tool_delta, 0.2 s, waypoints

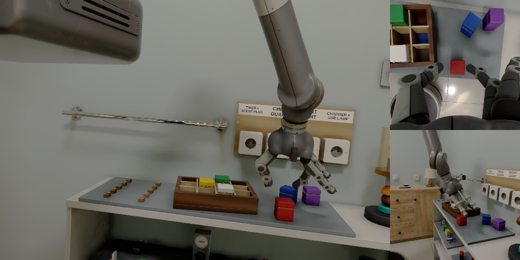R 262 204 841, 8 88 46, 99 -3 -11, 53, tips 0 -39 175, 30 122 159, 0 37 178, -30 121 160. Camera 323, 1 9 100, 100 -7 0

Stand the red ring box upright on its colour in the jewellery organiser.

R489512515500501500499t500500500i500503497m500500500r500504496
